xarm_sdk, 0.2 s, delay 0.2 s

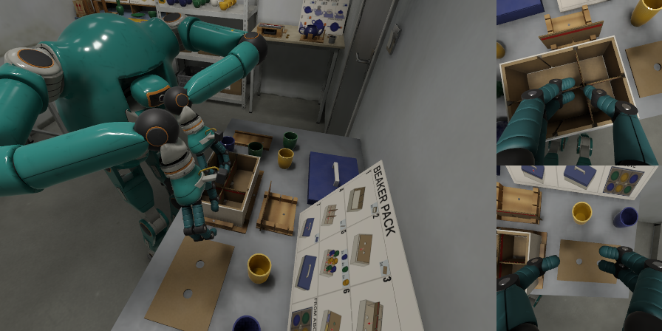R 560 -217 184, 37 9 -93, 47 -88 10, 53, tips 0 -36 133, 12 35 134, -12 35 134. L 433 -34 125, 49 8 -87, 7 -100 -6, 12, tips 0 15 146, 12 -14 147, -12 -14 147. Base. Camera 792 -453 645, -39 63 -67, 83 55 3
right.set_servo_cartesian([559.9, -216.7, 184.2, 173.8, -21.5, 30.2])
right.set_gripper_position(358)
right.move_thumb(0.0, -35.7, 132.7)
right.move_index(11.5, 34.6, 134.2)
right.move_middle(-11.5, 34.6, 134.5)
left.set_servo_cartesian([433.4, -34.1, 125.1, -176.3, -29.3, 1.9])
left.set_gripper_position(83)
left.move_thumb(0.0, 15.1, 145.7)
left.move_index(11.5, -14.4, 146.9)
left.move_middle(-11.5, -14.2, 146.8)
base.move(0.0, 0.0, 0.0)

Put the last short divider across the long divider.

right.set_gripper_position(356)
right.move_thumb(0.0, -36.2, 132.1)
right.move_index(11.5, 34.2, 133.8)
left.set_servo_cartesian([463.4, -13.2, 127.9, -178.1, -26.1, -14.7])
left.move_thumb(0.0, 14.8, 145.7)
left.move_index(11.5, -14.5, 146.8)
left.move_middle(-11.5, -14.3, 146.8)
